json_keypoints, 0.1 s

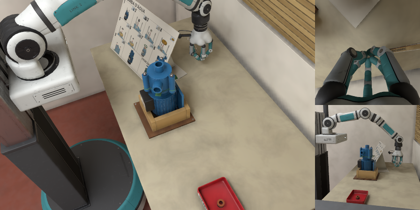R 716 84 72, -2 -12 -99, 99 13 -4, 8, tips 0 -11 144, 13 -9 145, 7 12 144, -4 9 144, -11 -2 144. Base. Camera 230 -786 973, 17 60 -78, 93 -37 -8
{"arm": {"points": [718.5, 98.1, 191.1, 702.1, 82.6, 72.5, 729.7, 86.0, 71.5], "thumb": [0.0, -11.3, 144.3], "index": [13.3, -8.8, 144.8], "middle": [7.3, 12.1, 144.3], "ring": [-4.4, 9.4, 143.9], "little": [-10.8, -2.3, 144.4]}, "base": [0.0, 0.0, 0.000]}

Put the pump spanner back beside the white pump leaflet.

{"arm": {"points": [712.3, 120.5, 166.0, 697.6, 106.1, 47.2, 721.5, 109.0, 46.3], "thumb": [0.0, 5.2, 132.9], "index": [-10.3, 3.0, 126.1], "middle": [-6.3, -8.6, 126.7], "ring": [8.5, -11.4, 125.9], "little": [13.0, 3.9, 125.3]}}
